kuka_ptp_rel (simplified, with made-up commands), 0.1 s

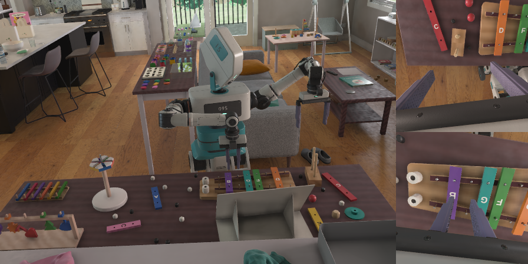R joints 105 15 -96 99 -76 86 -88, 402 -5 877, 1 1 -100, 16 99 1, 36. L joints -8 125 26 98 127 -98 21, 375 399 1049, 0 0 -100, 0 -100 0, 128. Torso joints 248. Base. Camera 1867 -320 1830, -89 9 -45, 14 99 -7

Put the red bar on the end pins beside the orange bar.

R: PTP_REL {A1 0.37, A2 3.45, A3 0.26, A4 3.05, A5 0.14, A6 0.47, A7 -0.31}
